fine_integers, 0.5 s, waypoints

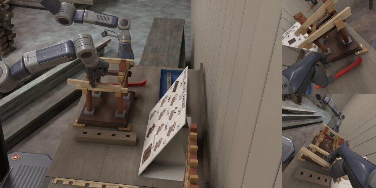R 508 -212 263, 0 0 -100, 14 99 0, 9, tips 14 34 124, 24 58 126, 6 59 125, -10 43 56, -22 42 51. L 556 217 88, 0 -1 -100, -23 97 -1, 29, tips 14 -25 124, 23 -69 125, 6 -69 125, -10 -40 66, -21 -39 60. Base. Camera 811 -1498 1026, -8 85 -52, 99 11 3
50849,-21204,26251,2216,31311,-12,922,1434,3410,12441,2352,5812,12567,605,5852,12514,-1043,4259,5567,-2209,4191,5086,55632,21732,8806,3608,-31157,104,2925,1434,-2489,12373,2323,-6911,12515,613,-6917,12479,-990,-3988,6594,-2106,-3938,5983,0,0,0

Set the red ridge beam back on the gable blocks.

51924,-9526,26772,210,31366,55,0,1533,4508,12137,2252,5212,12367,602,5352,12314,-1068,4245,5566,-2168,4189,5080,55783,21865,5788,3764,-31172,-7,2940,1448,-2478,12375,2319,-6852,12512,608,-6856,12475,-993,-3988,6528,-2162,-3940,5909,8,4,-1
